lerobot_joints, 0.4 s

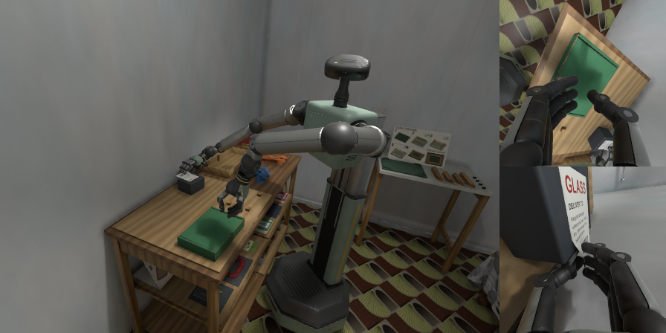R joints 47 57 -80 46 13 41 76, 714 -495 91, 82 49 -31, 26 16 95, 0, tips 0 -8 144, 23 7 147, 0 8 147, -23 5 146. L joints 108 29 -117 100 -56 -5 -39, 625 108 202, 35 -12 -93, 88 -31 37, 14, tips 0 16 145, 23 -15 147, 0 -15 146, -23 -15 147. Torso joints 783. Base. Camera 878 898 798, -36 -83 -43, -93 37 6
{"right_j1.pos": 47.1, "right_j2.pos": 56.8, "right_j3.pos": -80.3, "right_j4.pos": 46.5, "right_j5.pos": 13.0, "right_j6.pos": 40.9, "right_j7.pos": 75.9, "right_grip.pos": 0, "right_thumb_x.pos": 0.0, "right_thumb_y.pos": -7.7, "right_thumb_z.pos": 144.3, "right_index_x.pos": 23.0, "right_index_y.pos": 6.8, "right_index_z.pos": 146.8, "right_middle_x.pos": 0.0, "right_middle_y.pos": 7.6, "right_middle_z.pos": 146.8, "right_ring_x.pos": -23.0, "right_ring_y.pos": 5.3, "right_ring_z.pos": 145.8, "left_j1.pos": 108.0, "left_j2.pos": 28.8, "left_j3.pos": -116.8, "left_j4.pos": 99.9, "left_j5.pos": -55.9, "left_j6.pos": -4.9, "left_j7.pos": -38.6, "left_grip.pos": 11, "left_thumb_x.pos": 0.0, "left_thumb_y.pos": 16.3, "left_thumb_z.pos": 144.8, "left_index_x.pos": 23.0, "left_index_y.pos": -14.9, "left_index_z.pos": 146.5, "left_middle_x.pos": 0.0, "left_middle_y.pos": -15.5, "left_middle_z.pos": 146.1, "left_ring_x.pos": -23.0, "left_ring_y.pos": -14.9, "left_ring_z.pos": 146.7, "t1.pos": 782.6, "forward.pos": 0.0, "left.pos": 0.0, "turn_left.pos": 0.0}

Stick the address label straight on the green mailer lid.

{"right_j1.pos": 47.1, "right_j2.pos": 56.8, "right_j3.pos": -80.3, "right_j4.pos": 46.1, "right_j5.pos": 12.9, "right_j6.pos": 41.3, "right_j7.pos": 75.9, "right_grip.pos": 0, "right_thumb_x.pos": 0.0, "right_thumb_y.pos": -2.3, "right_thumb_z.pos": 141.9, "right_index_x.pos": 23.0, "right_index_y.pos": 1.8, "right_index_z.pos": 145.1, "right_middle_x.pos": 0.0, "right_middle_y.pos": 1.6, "right_middle_z.pos": 144.8, "right_ring_x.pos": -23.0, "right_ring_y.pos": 4.3, "right_ring_z.pos": 145.3, "left_j1.pos": 107.9, "left_j2.pos": 28.4, "left_j3.pos": -116.7, "left_j4.pos": 99.4, "left_j5.pos": -55.9, "left_j6.pos": -4.7, "left_j7.pos": -38.7, "left_grip.pos": 11, "left_thumb_x.pos": 0.0, "left_thumb_y.pos": 16.2, "left_thumb_z.pos": 144.9, "left_index_x.pos": 23.0, "left_index_y.pos": -14.0, "left_index_z.pos": 146.1, "left_middle_x.pos": 0.0, "left_middle_y.pos": -15.7, "left_middle_z.pos": 146.3, "left_ring_x.pos": -23.0, "left_ring_y.pos": -14.0, "left_ring_z.pos": 146.2, "t1.pos": 782.6, "forward.pos": 0.0, "left.pos": 0.0, "turn_left.pos": 0.0}
